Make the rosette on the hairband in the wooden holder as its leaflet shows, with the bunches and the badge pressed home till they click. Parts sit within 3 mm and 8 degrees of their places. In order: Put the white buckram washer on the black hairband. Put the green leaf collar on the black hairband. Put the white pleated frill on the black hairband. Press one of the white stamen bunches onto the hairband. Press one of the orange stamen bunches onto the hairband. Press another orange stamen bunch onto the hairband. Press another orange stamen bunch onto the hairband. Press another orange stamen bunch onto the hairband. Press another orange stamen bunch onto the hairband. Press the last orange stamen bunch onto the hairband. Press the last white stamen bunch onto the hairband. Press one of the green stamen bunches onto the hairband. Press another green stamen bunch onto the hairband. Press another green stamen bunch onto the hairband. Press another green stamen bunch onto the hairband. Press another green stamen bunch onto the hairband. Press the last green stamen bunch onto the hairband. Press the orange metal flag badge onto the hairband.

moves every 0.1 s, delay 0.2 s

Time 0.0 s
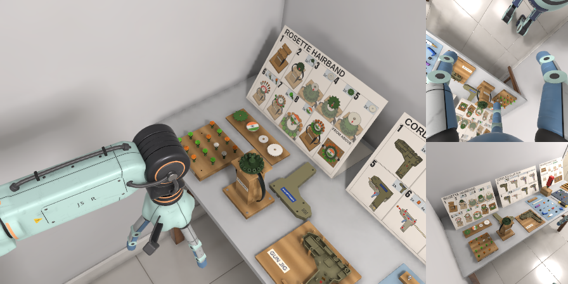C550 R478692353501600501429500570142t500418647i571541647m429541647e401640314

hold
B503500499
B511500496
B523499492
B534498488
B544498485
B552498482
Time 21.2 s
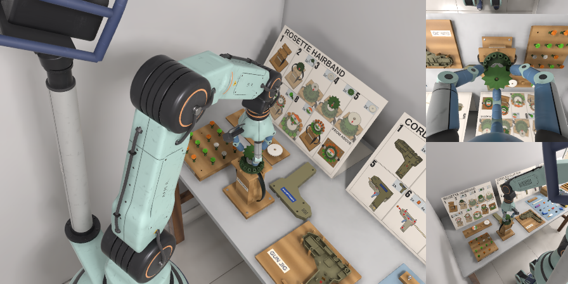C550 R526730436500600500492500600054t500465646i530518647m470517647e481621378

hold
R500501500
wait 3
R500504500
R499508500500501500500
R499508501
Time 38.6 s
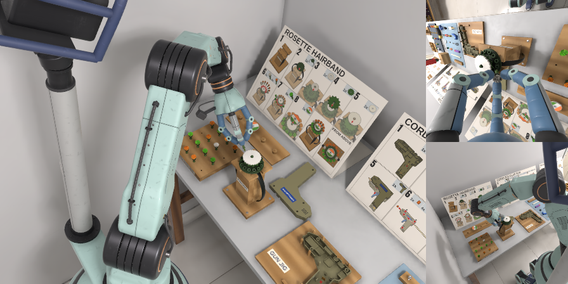C550 R518732449532582452499550586015t500485646i514508646m487508646e481634407

R500503497503499501500
R500506494506498501500
R501507493
R502506495
R501504498
hold
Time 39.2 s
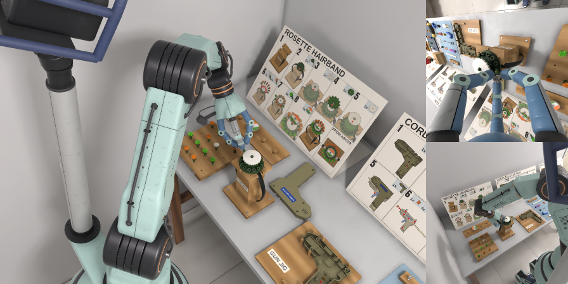C550 R518734447532585457497546589015t500485646i514508646m487508646e481632404

R500500500
hold
Rt500503499i495497498m504498498
R501501499t500509496i488493494m512494494
R501503498t500516492i480488487m520489488
R502505497t500518490i478487485m523487485
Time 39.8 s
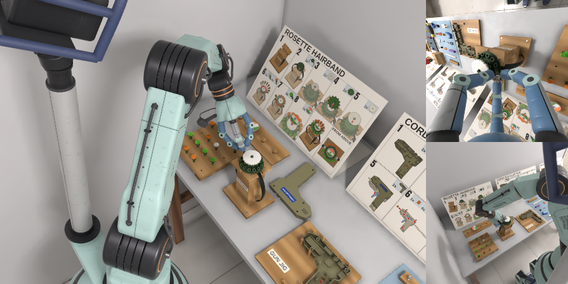C550 R518735447532585457497546589014t500486646i513508646m487508645e481632404

R503508496
R503509495
R503508495m521488486
R502505498500500501500
R500502500
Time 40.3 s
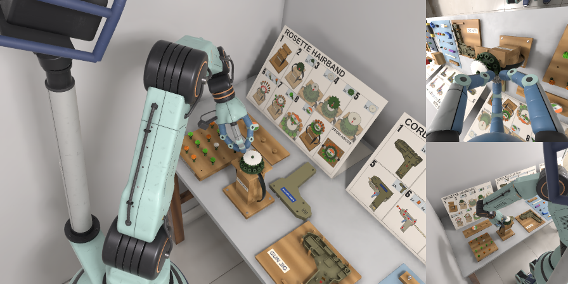C550 R519736446533585458497546589010t500488645i512506644m489507644e481632404

hold
R500502499
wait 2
Rt500509496i488494494m511493494
R500501500t500501500i499500500m501500500
Rt500498500i502501500m498501500
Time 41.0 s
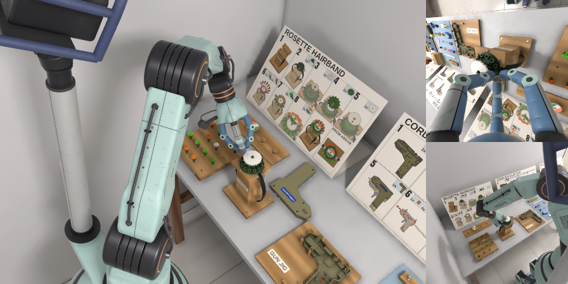C550 R519736446532585458497546589012t500487645i512507645m488507645e481632404

R499499501t500496500i503502500m497502500
R497493504
R495488509
R493489518502496504500t500498500i501501500m499501500
R493495527504492509500t500497501i502501501m498501501
R496507530506489512500t500497501i503502501m497501501
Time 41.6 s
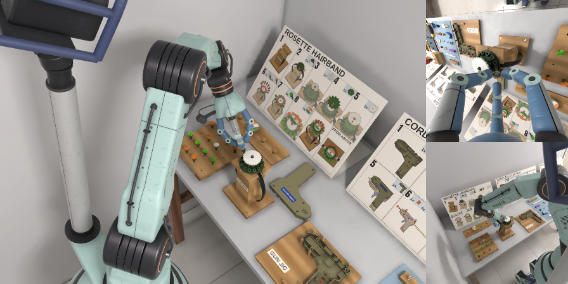C550 R516732450531586459494544589019t500482645i515508645m485509645e480632404

R499519529507488513500m497501501
R501525526508487512500m498501501
R502527524509487512500t500499500
R503529522509487511500
R503530520509487511500
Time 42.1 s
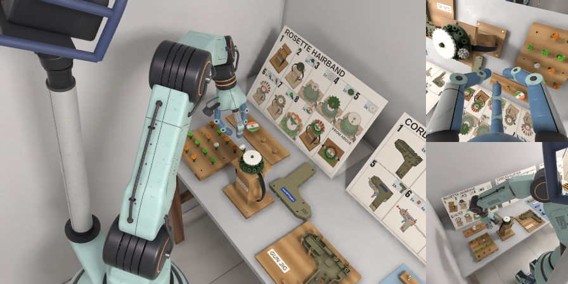C550 R515742466517596477465528589025t500480646i518510646m482510646e484636409

R502532518510487511500
R502532516510487510500
R502533512510488508500
R501532507508490506500
R500526503505494503500
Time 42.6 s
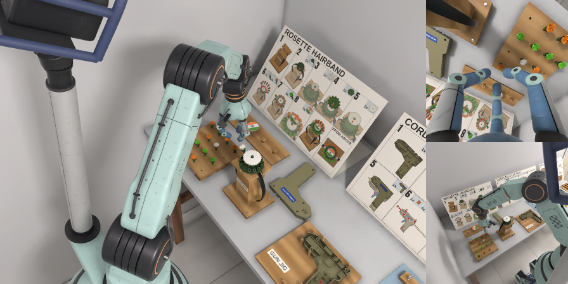C550 R516759476503600496441505581026t500479646i518510646m482510647e490643414

R500519501
R500511500
hold
R500501500
hold
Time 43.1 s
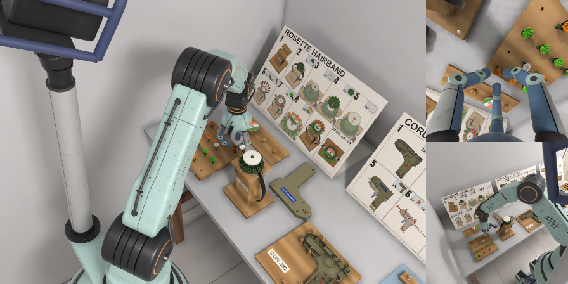C550 R516768477501600500437500578026t500479646i518510646m482510647e492647417

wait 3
R500507500500499501500
R500514500
R500514500
R500508500
hold
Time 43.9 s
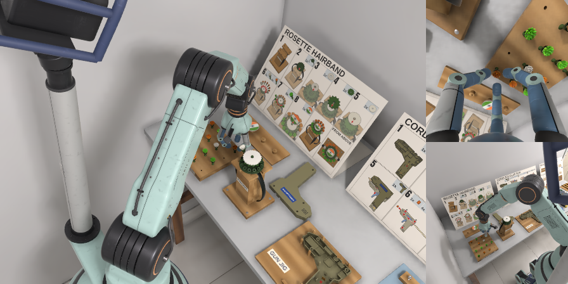C550 R516772477500600500436500577026t500479646i518510646m482510647e493649419

hold
hold
R500501500t500504500i496498500m504498500
hold
Rt500504500m505497500
Rt500501500i499499500m502499499
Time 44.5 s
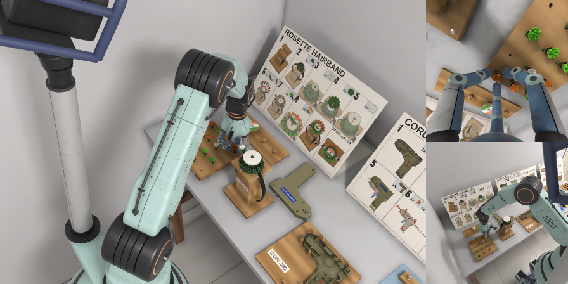C550 R516773477500600500436500577021t500482646i516509646m484509647e493650419

Rt500502499i497498499m504498498
Rt500501500i498499500m502499499
Rt500502499i497498499m503498499
Ri498499499
R500496500
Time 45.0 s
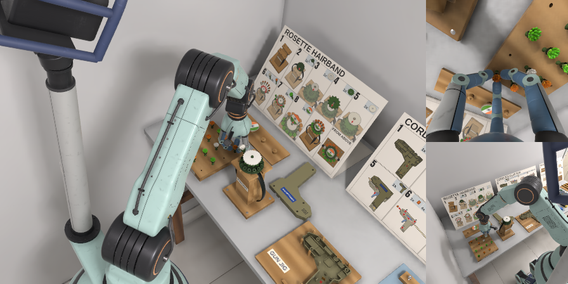C550 R516773477500600500436500577015t500484646i514508646m487507646e493650419

R500489500i498499499
R500480499498497500500
R501472497495490499500
R502470495492484500500
R503473493490480500500
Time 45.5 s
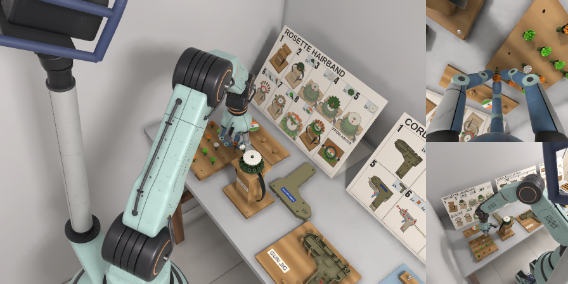C550 R517765476500600497431503572015t500484646i513508646m488507646e492646417

R503475492489479501500
R503476491488479502500m503499499
R503475489487478503500
R504476488488479503500
R504477487488479504500
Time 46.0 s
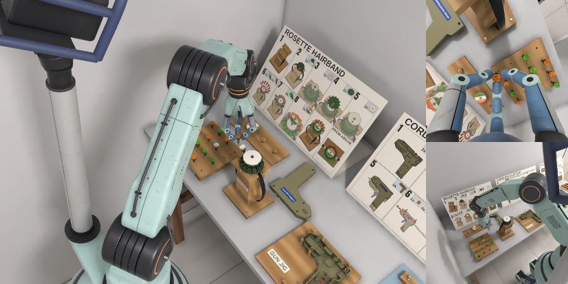C550 R518751471503597477409512539015t500484646i513508646m488507646e490644416

R504478487487480505500
R504478487487480506500
R505478486487480507500i498498499
R505479485487481508500
R504480484487481509500
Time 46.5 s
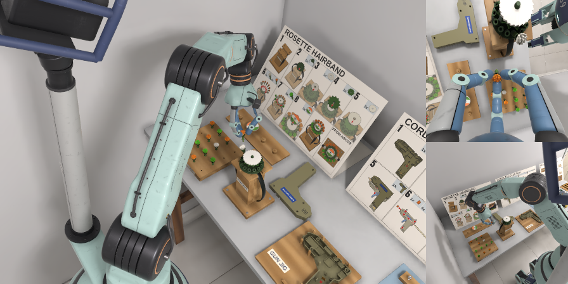C550 R520738463506590457400506498014t500484646i513508646m488507646e489644416

R504484483489484508500i498499499
R505489481491488506500
R504496482494493504500
R502504488
R501507494
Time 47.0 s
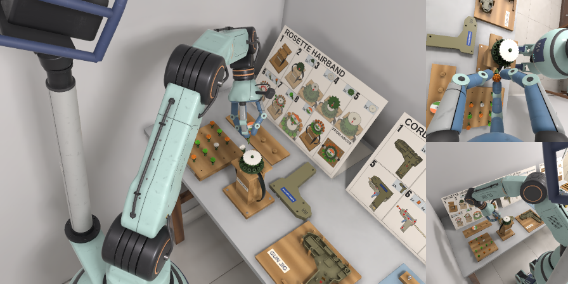C550 R523730453508582444404491473014t500484646i514507646m488507646e489643414

R501504497
hold
R500501500
hold
hold
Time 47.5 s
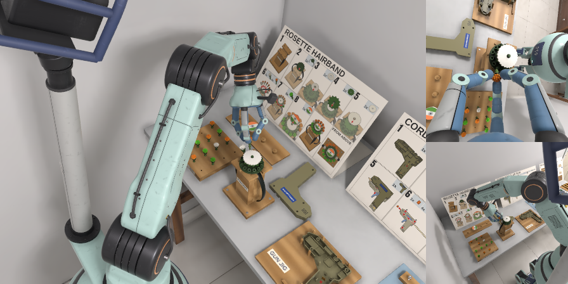C550 R523732451508582443404490473014t500484646i514507646m488507646e489642414

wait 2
R499501498
R498503496499500500500
R499505495
R500507496
R501504497
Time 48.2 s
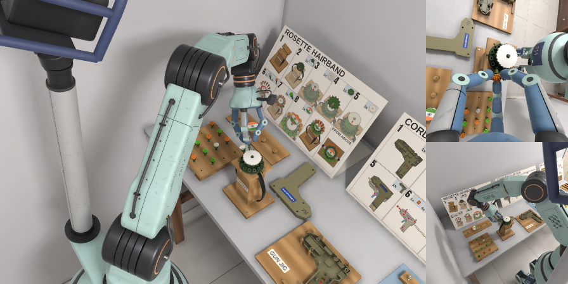C550 R523733450508582443404490473014t500484646i514507646m488507646e489642414

hold
hold
hold
R500502499t500506498i492496496m508495496
R501503498t500513494i484491491m516490490
R501505497t500519490i477487484m523486483
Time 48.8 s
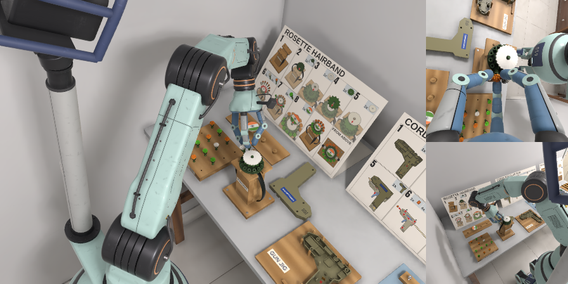C550 R523735449508582443404490473014t500484646i514507646m488507646e489642414

R501507495
R501508495m522487484
Ri479488486
R500503498
R500501500
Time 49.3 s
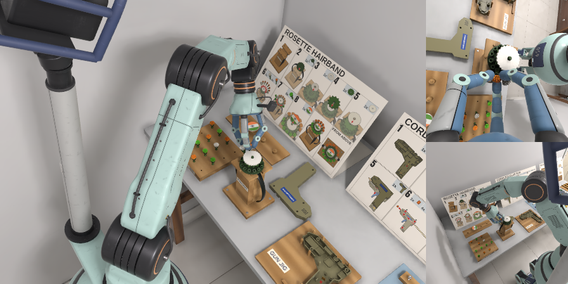C550 R523736448508582443404490473010t500486645i512506644m490506644e490642413

R500500500
hold
R500501500
hold
Rt500513494i483490490m517491490
R500500500t500505498i494497497m506497497
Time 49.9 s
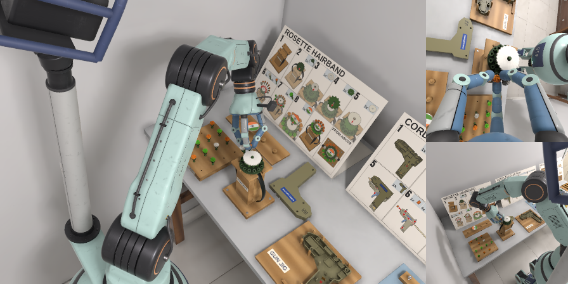C550 R523736448508582443404490473010t500486645i512507645m490506645e490642413

R500500501t500499500i501500500m499500500
R500499501t500497500i503501500m497501500
R500498502t500497500i502501500m497501500
R499493506
R497490512501500500500
R493498523506499501500t500499500i502501500m497502500
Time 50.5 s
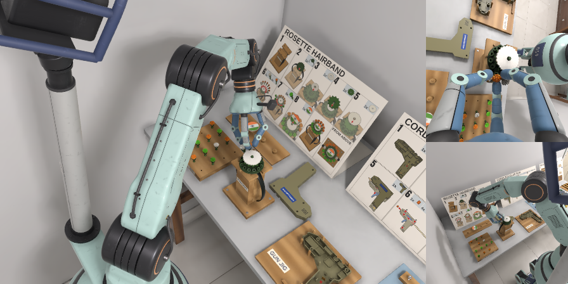C550 R523735449508582443404490473017t500482646i515508645m486507645e490642414

R489509534511498503500t500498501i503502501m497502501
R487518538514497504500t500497501m496503501
R486523538517497504500i502502501
R486526536519497504500
R486529533520497504500
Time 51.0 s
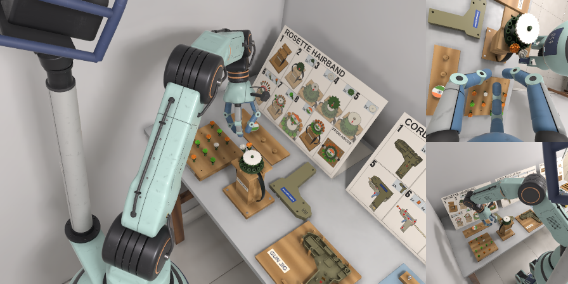C550 R517740467506592461406492467024t500480646i517510646m483510646e488645417

R487533531520497504500
R489536529519497504500i501500500
R492537522516497503500
R495536514513498502500
R497527506508499501500
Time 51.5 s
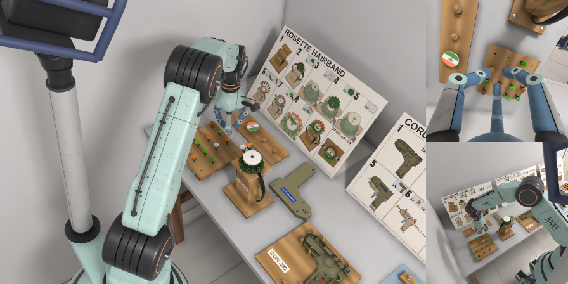C550 R511759484501600493408498460026t500479646i518510646m482511646e488648420

R499518501
R500510499
R500504500
R500501500
hold
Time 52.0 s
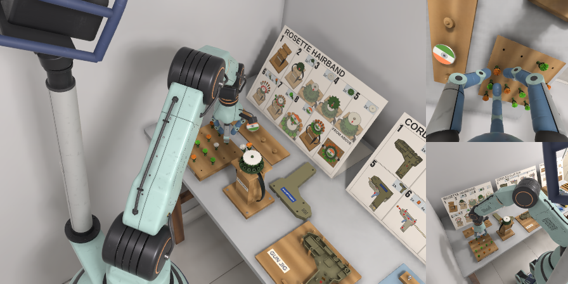C550 R510768486500600500409500459026t500479646i519510646m482511646e489650422

hold
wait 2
R500508500
R500515500
R500513500
R500509500
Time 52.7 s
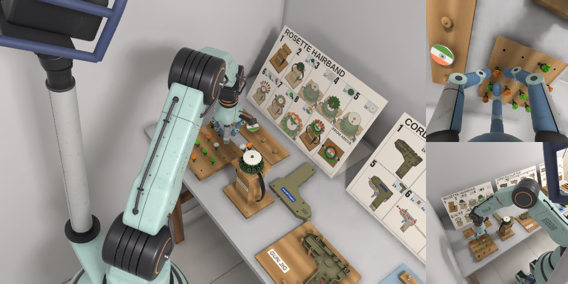C550 R510771486500600500409500459026t500479646i519510646m482511646e490652423

hold
hold
hold
Rt500505500i496498500m504498500
hold
Rt500505500m504498500
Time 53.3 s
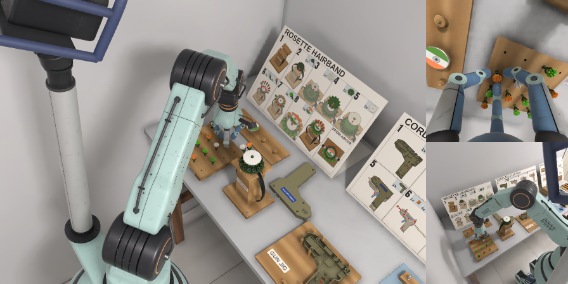C550 R510773486500600500409500459025t500480647i518510646m482510646e490653424

Rt500501500i499500500m501499500
Rt500503499i497498499m503498499
Rt500501500i498499500m502499500
R500496500t500503499i497498499m503498499
R500489500
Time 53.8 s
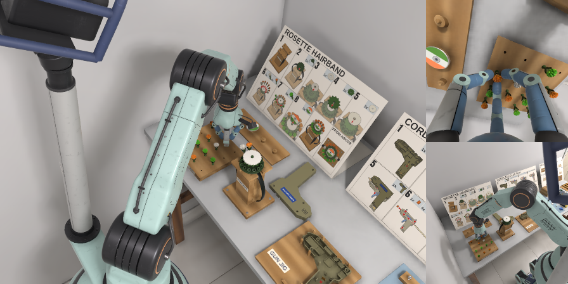C550 R510773486500600500409500459015t500485646i514508646m486508646e490653424

R501480498499502500500t500503499i497498499m503498499
R504470494495505501500
R508465489491508502500
R511466485489510503500
R513469483487511503500
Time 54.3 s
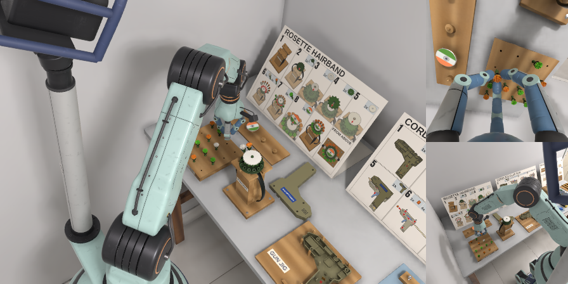C550 R512761483498600493406496466014t500486646i514508646m487508646e489648420

R515470481486512502500
R516472479485512501500
R516473477484511501500
R516475477485511500500
R517475476485511499500
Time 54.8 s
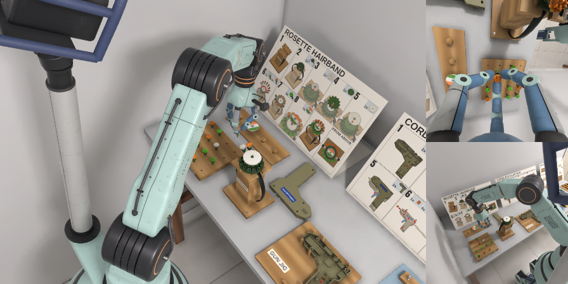C550 R519744471491595470402487489014t500486646i514508646m487508646e493648418

R517476475485511499500
R517477474485510499500
R514482475487508499500
R511489474490506498500
R507497479494503499500
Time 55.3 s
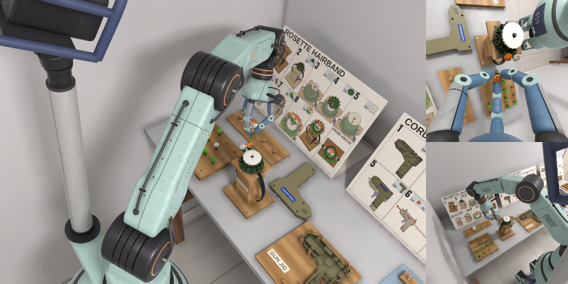C550 R528731457484585449401488512014t500486646i514508646m487508646e498650417

R502504487
R499507494
hold
hold
R500501500
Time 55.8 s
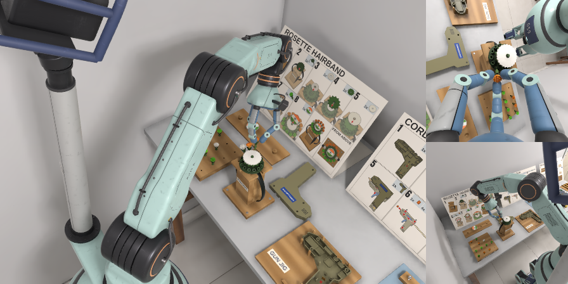C550 R529732450483582445402490515014t500486646i514508646m487508646e499648415

hold
hold
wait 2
R502502498501502503500
R503504496501504505500
R502506495501503504500
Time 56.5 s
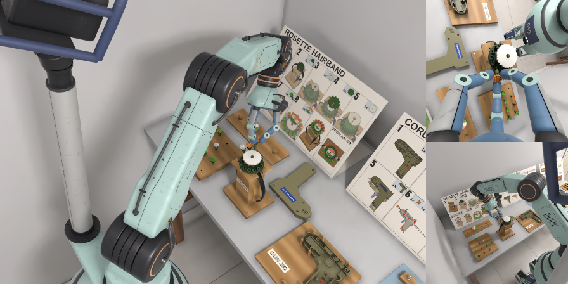C550 R529732450483582445402489515014t500486646i514508646m487508646e499649415

R499506496
R498504497
hold
hold
hold
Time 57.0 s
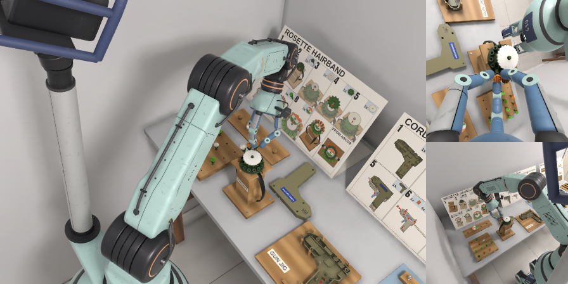C550 R529735448477582447403485518014t500486646i514508646m487508646e501649414

R500501499t500506497i491496495m509495495
R500503498t500513493i483491489m517490489
R499505497t500519489i476487483m524486483
R499507495t500518490m523487484
R499508495i478488485
